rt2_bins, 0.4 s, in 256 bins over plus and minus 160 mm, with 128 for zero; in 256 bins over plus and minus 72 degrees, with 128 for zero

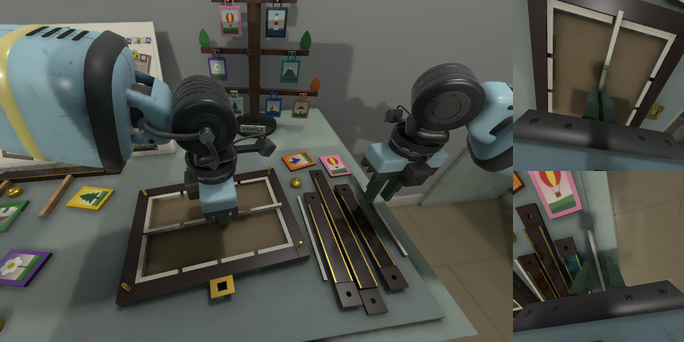R 488 -287 45, 1 0 -100, 2 -100 0, 28. L 476 27 46, 2 0 -100, -99 -12 -2, 5. Base. Camera 251 -9 376, 71 -8 -70, -11 -99 0

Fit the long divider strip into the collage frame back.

0 128 128 128 128 128 128 190 127 129 128 128 128 128 255 128 128 128
